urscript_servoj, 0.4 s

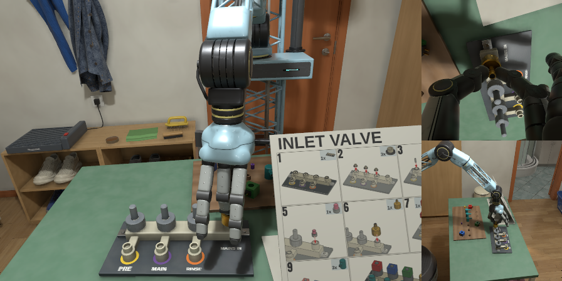R joints 5 51 -2 81 2 43 3, 859 -86 99, 7 -1 -100, 98 -18 7, 7, tips 0 -16 176, 30 94 177, 0 14 178, -30 97 176. Torso joints 555. Base. Camera 1335 -63 458, -90 -10 -42, -9 99 -6
servoj([0.0868, 0.8918, -0.0314, 1.4222, 0.0347, 0.7578, 0.0544])
rq_move(243)
set_thumb([0.000, -0.016, 0.176])
set_index([0.030, 0.094, 0.177])
set_middle([0.000, 0.014, 0.178])
set_ring([-0.030, 0.097, 0.176])
set_torso([0.555])
set_base([0.000, 0.000, 0.0000])

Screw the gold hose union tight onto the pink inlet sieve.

servoj([0.0878, 0.8921, -0.0309, 1.4243, 0.0318, 0.7537, 0.0502])
rq_move(240)
set_thumb([0.000, -0.017, 0.176])
set_middle([0.000, 0.015, 0.178])
set_ring([-0.030, 0.096, 0.176])
set_base([0.000, 0.000, 0.0001])
